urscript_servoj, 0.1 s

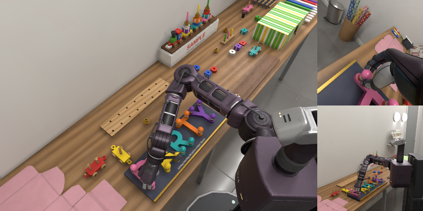R joints 91 51 -109 124 67 -39 20, 415 -59 75, 0 0 -100, 46 89 0, 22, tips 13 20 105, 21 54 105, 5 54 105, -9 36 47, -18 35 43. Torso joints 644. Base. Camera 370 271 994, 3 -61 -79, -100 -4 -1
servoj([1.5830, 0.8824, -1.9076, 2.1655, 1.1722, -0.6721, 0.3450])
rq_move(187)
set_thumb([0.013, 0.020, 0.105])
set_index([0.021, 0.054, 0.105])
set_middle([0.005, 0.054, 0.105])
set_ring([-0.009, 0.036, 0.047])
set_little([-0.018, 0.035, 0.043])
set_torso([0.644])
set_base([0.000, 0.000, 0.0000])

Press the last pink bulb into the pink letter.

servoj([1.6116, 0.8884, -1.8980, 2.1792, 1.2082, -0.6896, 0.3381])
rq_move(135)
set_thumb([0.013, 0.011, 0.105])
set_index([0.021, 0.066, 0.105])
set_middle([0.005, 0.066, 0.105])
set_ring([-0.009, 0.036, 0.048])
set_little([-0.018, 0.034, 0.043])
set_base([0.000, 0.000, -0.0002])
